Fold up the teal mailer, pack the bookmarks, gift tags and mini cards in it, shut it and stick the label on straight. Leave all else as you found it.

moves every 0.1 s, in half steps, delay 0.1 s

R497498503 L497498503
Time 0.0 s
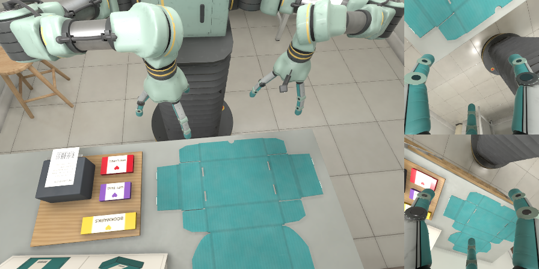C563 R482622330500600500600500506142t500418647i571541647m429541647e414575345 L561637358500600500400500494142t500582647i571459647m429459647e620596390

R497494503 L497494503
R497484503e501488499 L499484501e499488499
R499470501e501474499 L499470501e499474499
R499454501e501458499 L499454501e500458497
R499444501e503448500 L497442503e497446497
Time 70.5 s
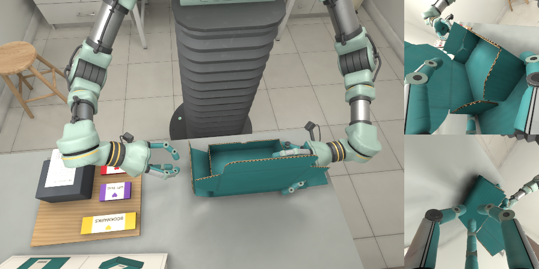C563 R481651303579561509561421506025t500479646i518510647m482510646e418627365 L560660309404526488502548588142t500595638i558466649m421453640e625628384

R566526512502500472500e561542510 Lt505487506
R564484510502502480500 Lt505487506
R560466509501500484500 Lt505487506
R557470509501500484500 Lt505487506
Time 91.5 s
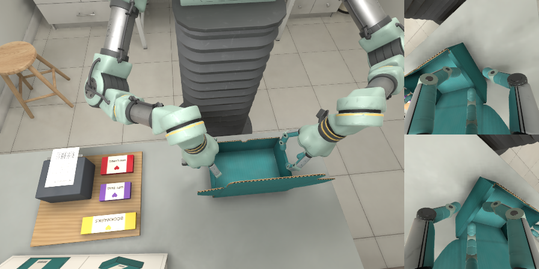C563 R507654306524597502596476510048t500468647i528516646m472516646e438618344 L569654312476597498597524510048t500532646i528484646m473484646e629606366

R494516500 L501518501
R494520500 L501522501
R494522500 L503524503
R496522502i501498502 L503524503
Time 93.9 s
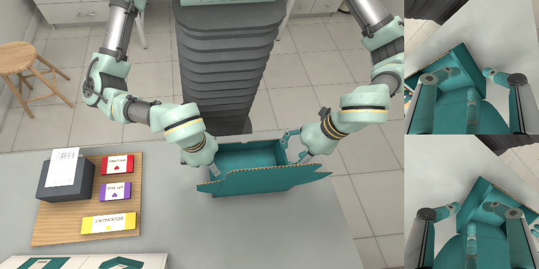C563 R506652305524597502597476510047t500468647i527515647m473516647e438617343 L569651312476597497597524510048t500532646i528484647m472484646e630605366

hold
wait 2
R497502497 L497502497
R497508492 L494508495500498500500
R497514492500498500500 L494512495
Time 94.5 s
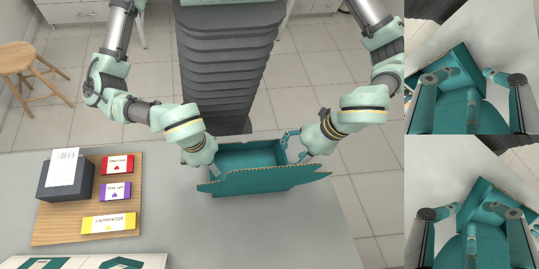C563 R506652305524597502597476510047t500468647i527515647m473516647e438617343 L569651312476597497597524510048t500532646i528484647m472484647e630605365

R498516496 L497516497
R497514500 L500514500
R497512503 L501512501
R497516503i500501500 L502512504
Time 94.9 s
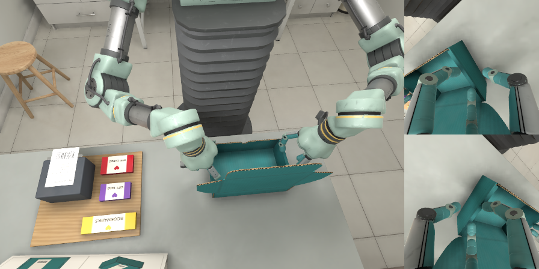C563 R506654304524597503596476511047t500468647i528515646m473516646e439618344 L568654311476597497596524510048t500532646i528484647m473484646e628606365

R496518502 L502516504
R496522502i501500501 L502518504
R496524502m500499501 L503520503
L501520501
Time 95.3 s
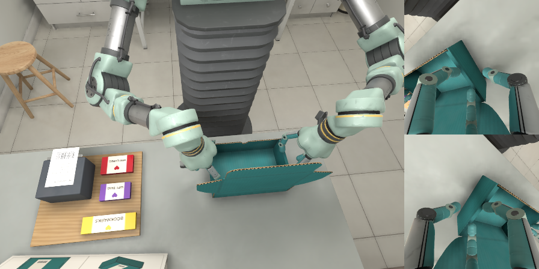C563 R506654304525597502596475511048t500468647i527517646m472517646e439619344 L569654311475597496596525510049t500532646i528483646m472483646e628607366

Ri501499502 L501520501i499501500
Lm500502502
R497524503i501498502m499498501 Li499502501m499503502
Rm499497502
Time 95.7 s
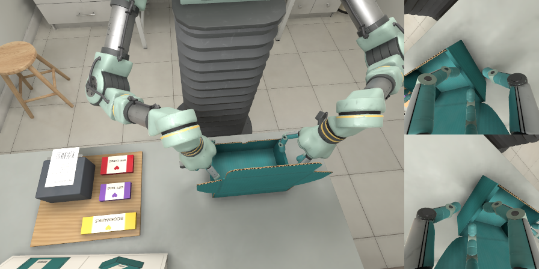C563 R506654304526597502596474511048t500468647i528517646m473517646e439619344 L569654310475597496596526510049t500532646i529483646m473483646e628607366

Ri501498503 Li498502501m499503503
R499514501 L500510503i498502501m499504503e491508497
R500498503i501498503 L499494504
R500494503i502498502m499497501 L497490503i498503500m498504502
R500500503 L497496503i499501499
R499508504 L499504504i500500499
